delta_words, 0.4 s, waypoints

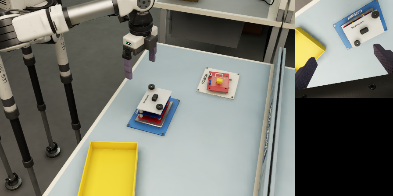R -16 587 872, 0 100 0, 59 0 81, 110. Base. Camera 837, 0 63 77, 100 -1 0

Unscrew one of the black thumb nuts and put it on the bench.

R right 28 down 59 away 3 cw 13 close 40 B500500500
